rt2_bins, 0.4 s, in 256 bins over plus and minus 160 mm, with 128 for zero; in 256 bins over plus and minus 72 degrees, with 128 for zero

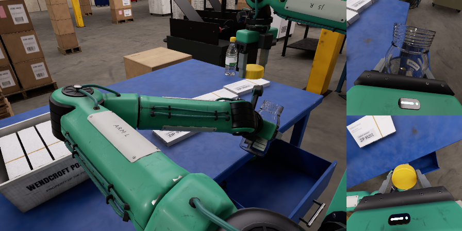R 637 146 1144, -1 0 -100, 51 -86 -1, 65. L 582 93 968, 60 -54 -59, -68 -74 -1, 77. Camera -37 312 1392, 85 10 -51, 9 -99 -5

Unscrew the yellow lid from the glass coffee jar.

0 128 128 128 128 128 128 128 103 121 106 148 149 129 99
